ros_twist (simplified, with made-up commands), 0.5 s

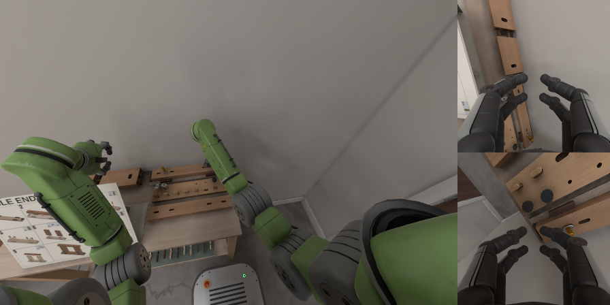R 579 -54 970, 9 -25 -96, 48 86 -17, 20, tips 19 -18 146, 18 18 147, -18 18 146, -18 -18 146. L 513 359 1180, 66 24 -71, 75 -20 63, 19, tips 19 18 146, 18 -18 146, -18 -18 146, -18 18 146. Base. Camera 111 -12 1587, 65 -11 -75, -17 -98 0

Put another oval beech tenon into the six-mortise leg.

right_twist: {linear: {x: -0.060, y: 0.054, z: -0.020}, angular: {x: 0.10, y: 0.29, z: 1.61}}
right_gripper: {position: 0.020}
right_thumb: {thumb_x: 0.000, thumb_y: 0.000, thumb_z: 0.000}
right_index: {index_x: 0.000, index_y: 0.000, index_z: 0.000}
right_middle: {middle_x: 0.000, middle_y: 0.000, middle_z: 0.000}
right_ring: {ring_x: 0.000, ring_y: 0.000, ring_z: 0.000}
left_twist: {linear: {x: 0.000, y: 0.000, z: 0.000}, angular: {x: 0.00, y: 0.00, z: 0.00}}
left_gripper: {position: 0.019}
left_thumb: {thumb_x: 0.000, thumb_y: 0.000, thumb_z: 0.000}
left_index: {index_x: 0.000, index_y: 0.000, index_z: 0.000}
left_middle: {middle_x: 0.000, middle_y: 0.000, middle_z: 0.000}
left_ring: {ring_x: 0.000, ring_y: 0.000, ring_z: 0.000}
cmd_vel: {linear: {x: 0.000, y: 0.000}, angular: {z: 0.000}}
